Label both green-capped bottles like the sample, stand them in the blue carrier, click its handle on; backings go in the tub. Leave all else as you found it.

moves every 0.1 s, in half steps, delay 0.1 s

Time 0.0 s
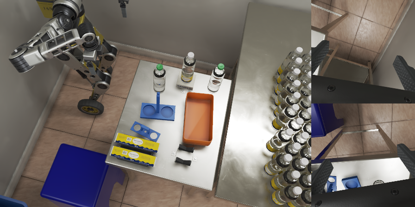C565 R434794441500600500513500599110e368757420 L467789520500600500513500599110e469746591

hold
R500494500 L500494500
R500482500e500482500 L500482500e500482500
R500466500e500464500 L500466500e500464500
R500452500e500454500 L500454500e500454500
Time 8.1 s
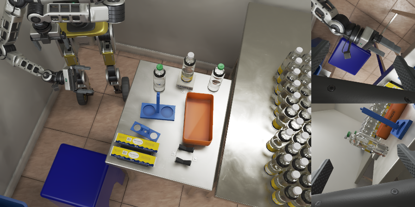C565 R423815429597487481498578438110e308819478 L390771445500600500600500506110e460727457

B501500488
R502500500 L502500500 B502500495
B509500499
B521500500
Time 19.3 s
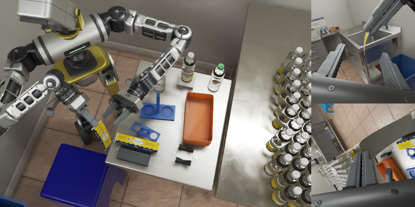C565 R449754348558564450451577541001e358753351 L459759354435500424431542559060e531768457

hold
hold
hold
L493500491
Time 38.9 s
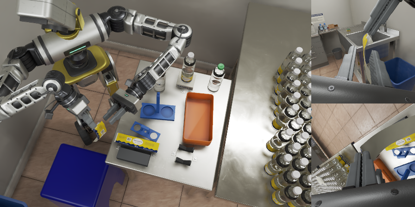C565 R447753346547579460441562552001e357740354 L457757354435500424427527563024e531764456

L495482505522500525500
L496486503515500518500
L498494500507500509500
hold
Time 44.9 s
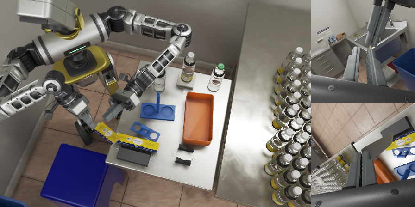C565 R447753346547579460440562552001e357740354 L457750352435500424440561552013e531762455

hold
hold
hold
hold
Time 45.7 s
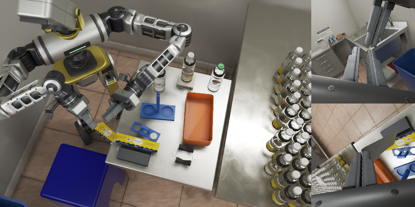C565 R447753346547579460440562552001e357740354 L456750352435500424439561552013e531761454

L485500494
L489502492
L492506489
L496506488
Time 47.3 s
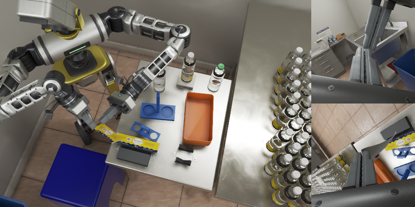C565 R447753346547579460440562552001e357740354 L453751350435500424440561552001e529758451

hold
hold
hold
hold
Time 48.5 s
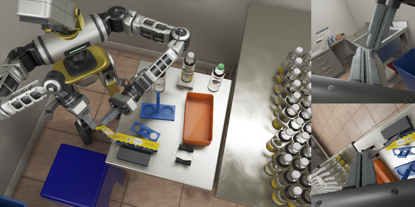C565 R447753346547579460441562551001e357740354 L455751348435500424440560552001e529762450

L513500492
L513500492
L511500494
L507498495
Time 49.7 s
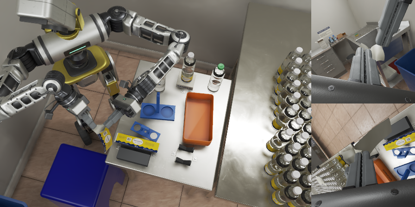C565 R447753346547578460441562551001e357741354 L458750345435500424439559553001e528765449

R498510500493500491500 L503488495517500520500
R496512501490500489500 L503484495522500525500
R496514503488500490500 L505484495522500527500
R496514503490500489500 L507486495522500527500
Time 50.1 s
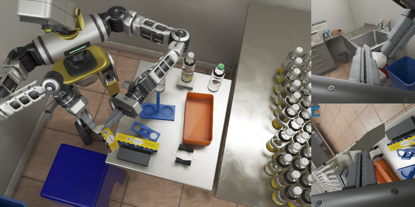C565 R446756346553572454446570546001e353743353 L459747344435500424430539560001e528762448

R496516503490500487500 L507484493522500527500
R496516503490500487500 L503482493522500525500
R496524503490500489500 L502476498519500519500
R496532503490500489500 L502468500512500514500
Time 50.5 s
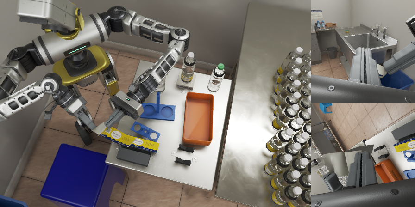C565 R446759347558564450451577542001e349747353 L460744343435500424425519564001e528760448

R497538505490500489500 L500462502507500509500
R496540503493500491500 L496458503
R496540503493500491500 L496456503502500502500
R496540503492500489500 L498456502
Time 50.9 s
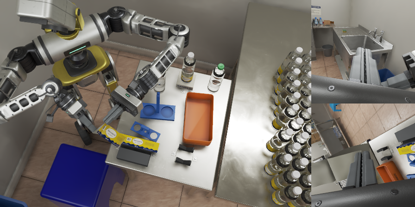C565 R445768348563555446458583536001e344754353 L459734344435500424425511565001e527752448

R496540503490500489500 L498456502503498504500
R496540503491500491500 L496456503
R496540503491500491500 L497454505500500502500
R496540503492500489500 L497456505502502502500e492470501
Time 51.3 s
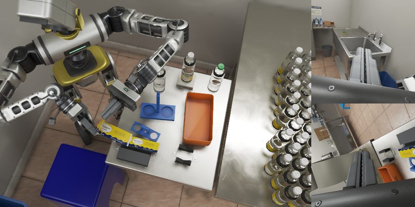C565 R444777348567546442465589530001e341761353 L459725344435500424424509564001e526746448

R496540503492500489500 L498456502503500504500
R496540503491500491500 L498456502
R497540505491500491500 L496456503502500502500
R497540505492500489500 L498454502503500504500
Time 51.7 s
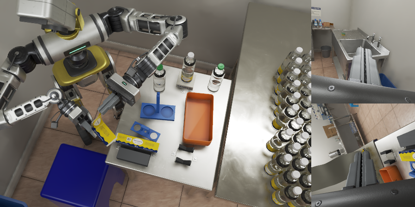C565 R443785349570538440471593524001e338769355 L458715345435500424424506565001e524739448

R496540503492500489500e489530508 L496454503
R496538503490500489500 L497456505502500502500
R496538503490500489500 L499456504502500502500
R496540503491500491500 L498456502503500504500
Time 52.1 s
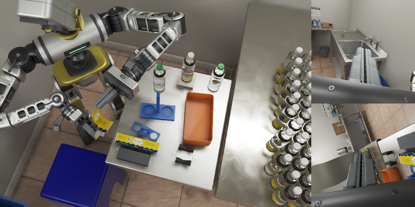C565 R443794350573528438479596518001e336777356 L458705346435500424424504565001e521734448

R496540503491500491500 L496456503
R494538503492500489500 L496454503
R496530503493500491500 L497454505500500502500
R496522503495500495500 L496458503503500504500
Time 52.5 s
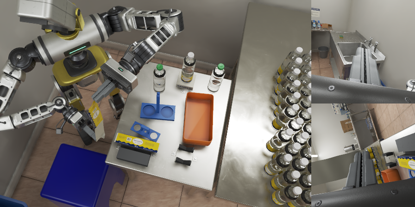C565 R442801350574520436485598513001e334783359 L457697346435500424424502565001e519731447

R500512502 L498466502
L500474502
L500486502500500502500
L500496500
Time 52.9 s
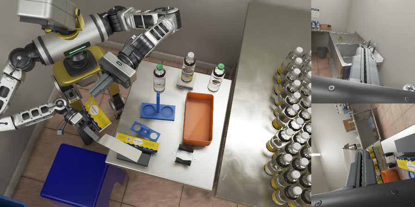C565 R442804350575518436487598512001e334785360 L457690347435500424424500565001e516727446

hold
hold
hold
hold
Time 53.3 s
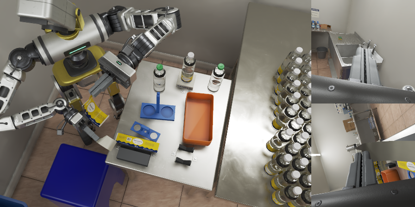C565 R442803350575518436487598512001e334785360 L457690347435500424424500565001e516727446

hold
hold
hold
R498484490503502504500 L505506507500502500500
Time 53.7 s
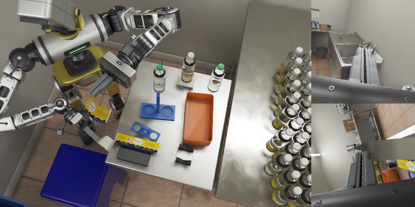C565 R442803350575518436487598512001e334785360 L457690347435500424424500565001e516727446

R499466478507506509500 L513514518500504500500
R499444468514508514500 L521524529500506500500
R500430462519510517500 L524530537500508500500
R498424458521512519500e517424481 L524532539500510500500
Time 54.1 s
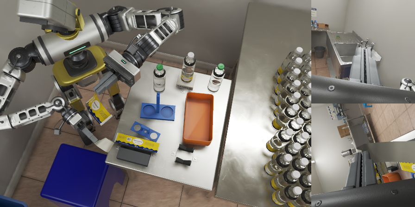C565 R441793344569531434478595522001e335775356 L460695352432500427427500568001e521732450

R498424458521512521500e524422484 L524532539500510500500
R498424458521512521500e523426488 L524532539500510500500
R498428460521510521500 L526532539500510500500
R497442468519508515500 L526532537502510500500e521532529
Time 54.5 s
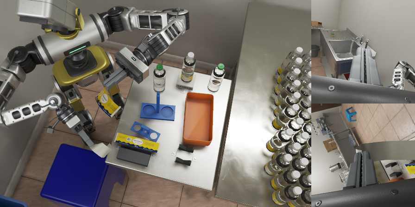C565 R441776334557550435467586538001e340760354 L466702361427499432432500573001e527740456

R499458478514506510500 L524530537502510500500e519526532
R498478490507504507500 L519526532500508500500
L514520522500506500500
L506510511
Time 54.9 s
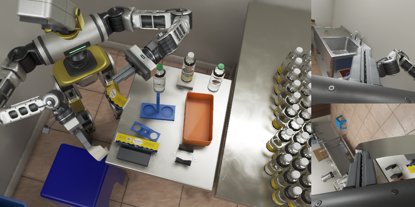C565 R441770332552558437463582544001e343755353 L470707368423500436436500577001e530746461

hold
hold
hold
hold
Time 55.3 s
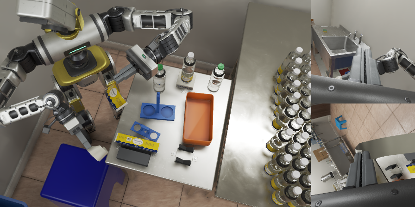C565 R441770332552557437463582544001e343755353 L470707368423500436436500577001e531746462

B500500502
B500500509
B500500521
L502500502 B500500535
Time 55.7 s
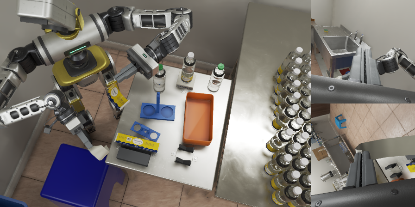C565 R443770332553557438463582543001e344755353 L472707369424500435435500576001e531746463

R502500502 B500500547
R504500501 B500500556
L502500502 B500500564
B500500571
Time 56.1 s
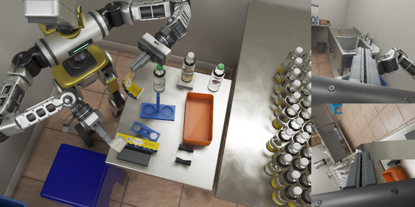C565 R462770339562557446457582537001e359755345 L485707380435500424424500565001e529746479

B500500575
B500500576
B500500576
B500500573
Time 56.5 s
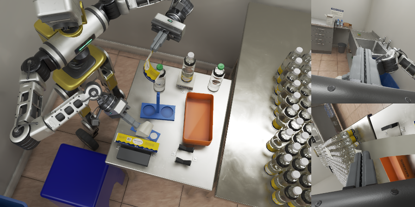C565 R492770358573557463448582525001e394755337 L504707403456500410410500544001e520746513

B500500568
B500500560
B500500551
B500500540
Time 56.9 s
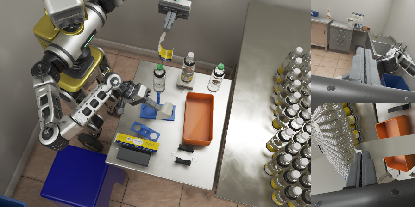C565 R510770375579557478445582515001e417755337 L513707422473500404404500527001e509746533

B500500529
R498500498 L499500496 B500500516
R497500496
hold
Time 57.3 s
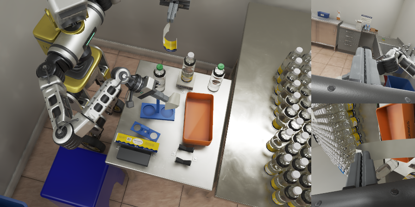C565 R514770381580557482444582512001e424755338 L515707428479500402402500521001e505746539

hold
hold
hold
hold
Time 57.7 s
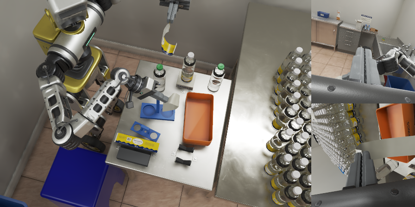C565 R514770381580557482444582512001e423755338 L515707428478500402402500522001e505746539

R508500499500492500500
R518502499500484500500
R530504497500476500500
R536504499500470500500
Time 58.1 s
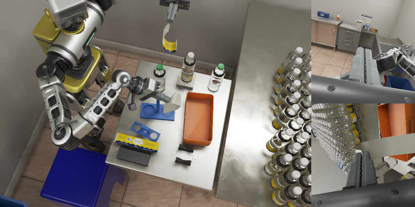C565 R517770381581557489443582508001e423756337 L515707428478500402402500522001e505746539

R540502498500466500500
R540502500500464500500
R538504500500466500500
R538502498500466500500
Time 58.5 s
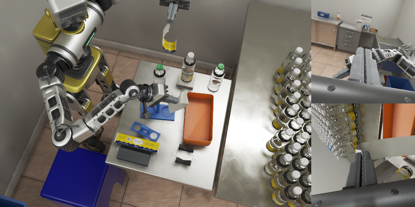C565 R526771381581558512443582492001e423759337 L515707428478500402402500522001e505746539

R538502498500466500500
R538504498500466500500
R538504498498464498500
R538504496498464498500
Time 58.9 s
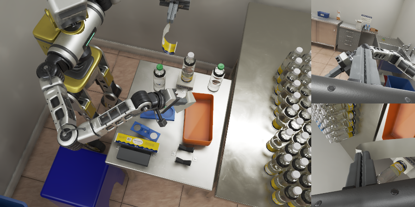C565 R534772380576558529446582480001e426761339 L515707428478500402402500522001e505746539

R536504497500466500500
R536504499500466500500
R536502499500466498500
R536504497498466498500
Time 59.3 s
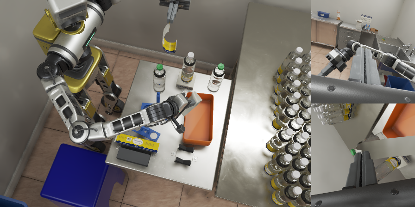C565 R543773380565557550454582465001e439764346 L515707428479500402402500521001e505746539

R534502495498466500500
R534502497500468500500
R530502495500474498500
R520502497500480498500
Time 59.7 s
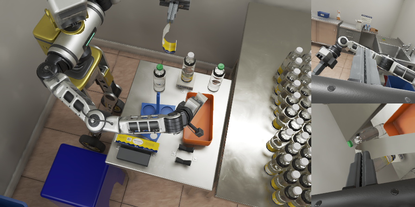C565 R550773379551557564464582456001e453760359 L515707428479500402402500521001e505746539

R508502497
R502502498498498500500
R501502496
hold
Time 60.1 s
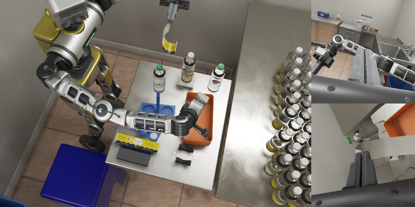C565 R550773379548557566466582453001e457758364 L515707428478500402402500522001e505746539

R502500498500500500500
R500500498
hold
hold
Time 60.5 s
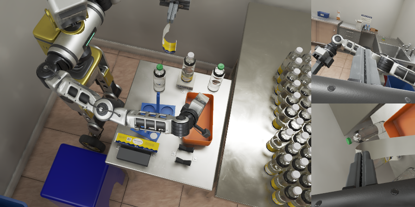C565 R551773379548557566466582453001e457757365 L515707428478500402402500522001e505746539

R500500500
hold
hold
hold
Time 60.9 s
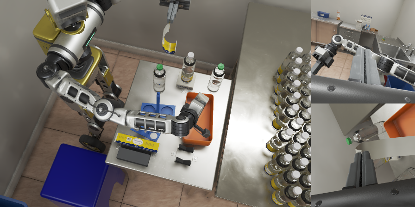C565 R551773379548557566466582453001e457758365 L515707428478500402402500522001e505746539

hold
hold
hold
hold
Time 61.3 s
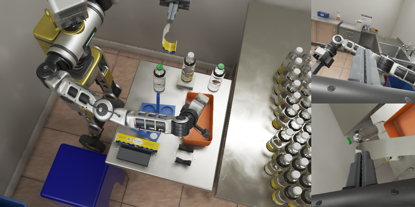C565 R551773379548557566466582453001e457758365 L515707428478500402402500522001e505746539

R502502500500502500500
R512514498500506500500
R524532496500514500500
R538552496500522500500
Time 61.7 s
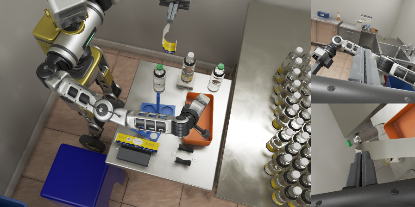C565 R552775379550557565465582455001e457758365 L515707428478500402402500522001e505746539

R544566495500526500500
R536574499500520500500
R522576501500514500500e500534498
R512576502
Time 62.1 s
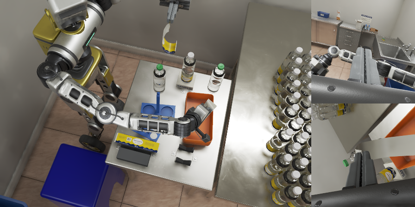C565 R560790378560557556458582461001e458766365 L515707428478500402402500522001e505746539

R503576504
R500574512
R497566523
R495560533
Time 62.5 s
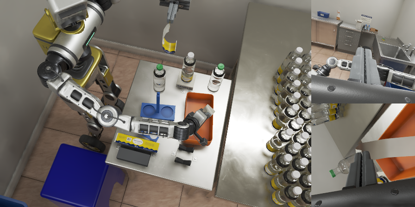C565 R561808381561557555457582462001e457776365 L515707428478500402402499522001e505746539

R494556539
R492554542
R492550540e489528494
R495542533e494520499
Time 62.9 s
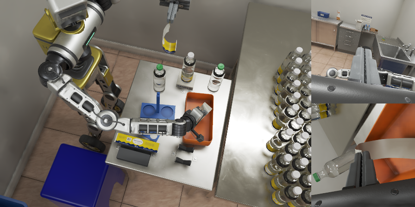C565 R559818389561557555457582462001e454782365 L515707428478500402402500522001e505746539

R498530525
R498516514
hold
hold
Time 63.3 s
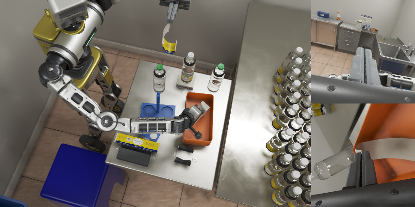C565 R559823393561557555458582462001e453786365 L515707428478500402402500522001e505746539

hold
hold
R499500506500498500500
R498502512500496500500
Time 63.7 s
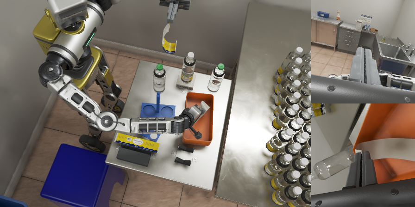C565 R559823393561557555457582462001e453786365 L515707428478500402402500522001e505746539

R497504523500494500500
R498506527500492500500
R497506523500492500500
R498504514500494500535
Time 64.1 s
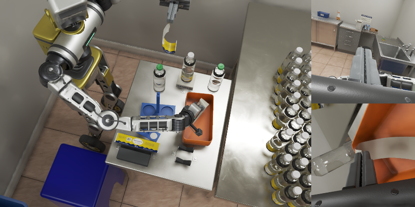C565 R558824398558557558460582459001e454787367 L515707428478500402402500522001e505746539

R499502508
R501500504
hold
hold
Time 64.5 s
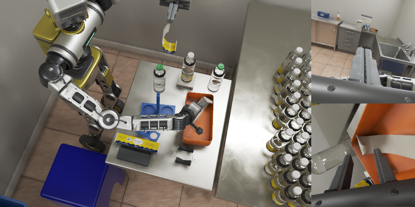C565 R558825399557557559460582459036e455787367 L515707428478500402402500522001e505746539

hold
hold
hold
hold
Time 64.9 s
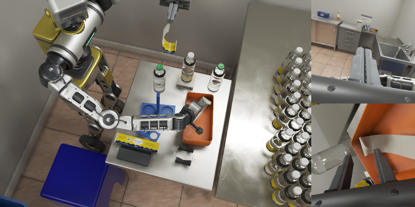C565 R558825399557557559460582459036e455787367 L515707428478500402402500522001e505746539

R495484495
R488466488
R481444481
R476430473500502500500e473468454
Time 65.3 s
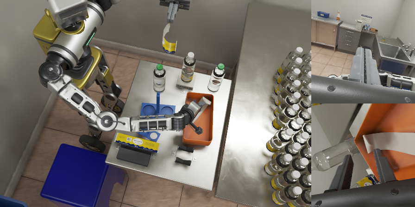C565 R556820398557557559460582459036e453786365 L515707428478500402402500522001e505746539

R474424465503510493500e459470442
R473426458508522487500
R476430447515538479500
R475428439518548471500 L500500498
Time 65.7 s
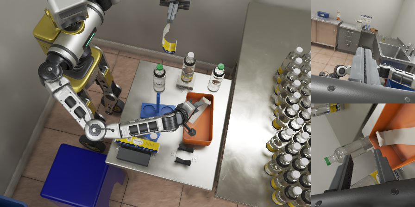C565 R551804389568551553461586467036e444780353 L515707428478500402402499522001e505746539

R466430447515542465500 L497506496
R455426460508530462500 L495512493500502500500
R443418474499516456500 L494522489500506500500
R429408485488504449500 L491530483500508500500
